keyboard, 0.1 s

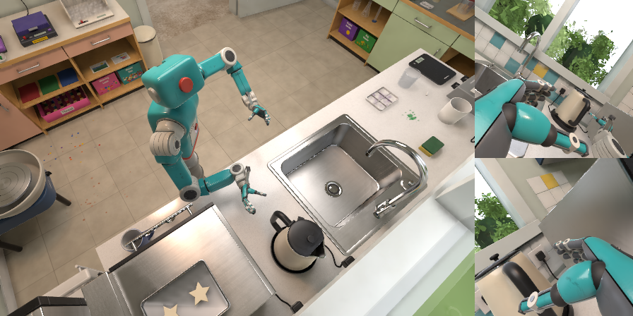R 85 889 320, 83 -11 -54, -55 -18 -81, 63, tips 10 -8 81, 14 70 82, 3 70 83, -8 71 80, -18 69 67. L 95 869 677, -29 -11 -95, -95 18 27, 63, tips 10 8 81, 14 -69 82, 3 -70 83, -8 -70 80, -18 -68 68. Camera 1065, 1 87 49, 100 -1 0

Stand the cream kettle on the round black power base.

esc
